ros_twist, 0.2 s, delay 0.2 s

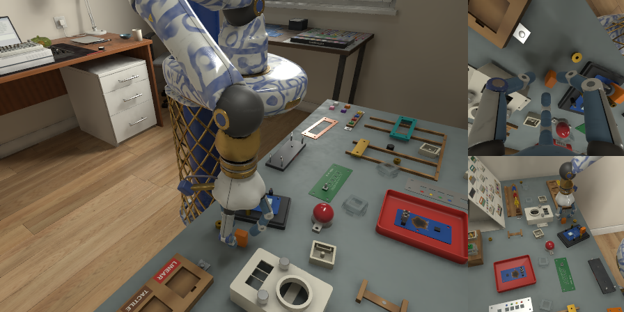R 410 -310 49, -1 0 -100, -44 90 0, 40, tips 0 -28 147, 24 14 147, -24 14 147. Base. Camera 709 -555 480, -65 52 -56, 63 78 -2

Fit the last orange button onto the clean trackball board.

twist: {linear: {x: -0.001, y: -0.001, z: -0.024}, angular: {x: 0.00, y: 0.00, z: 0.00}}
gripper: {position: 0.040}
thumb: {thumb_x: 0.000, thumb_y: 0.000, thumb_z: 0.000}
index: {index_x: 0.000, index_y: 0.000, index_z: 0.000}
middle: {middle_x: 0.000, middle_y: 0.000, middle_z: 0.000}
cmd_vel: {linear: {x: 0.000, y: 0.000}, angular: {z: 0.00}}
